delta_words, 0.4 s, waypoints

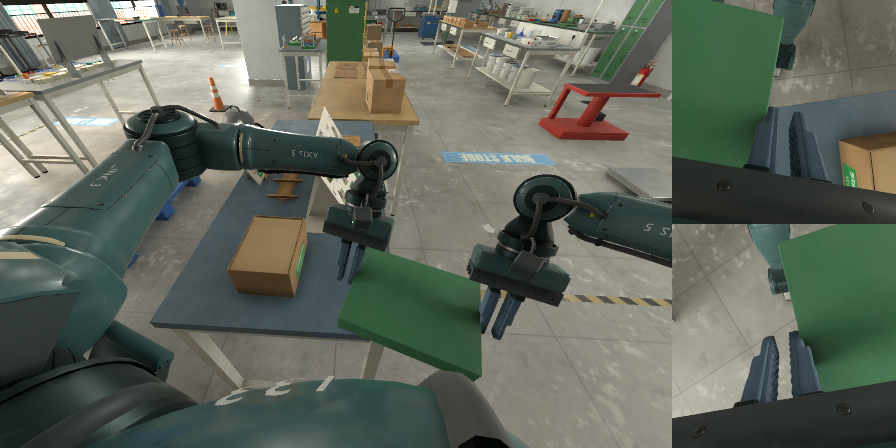R 243 387 178, -18 88 -44, -91 2 41, 12. L 20 379 271, -20 88 -42, -92 -2 40, 12. Base. Head 23 43. Camera 583, 0 68 73, 100 0 0

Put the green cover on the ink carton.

R left 6 up 2 away 3 tipaway 1 tipleft 1 open 2 L right 6 up 1 near 3 tipnear 1 tipright 1 open 2 B497510528
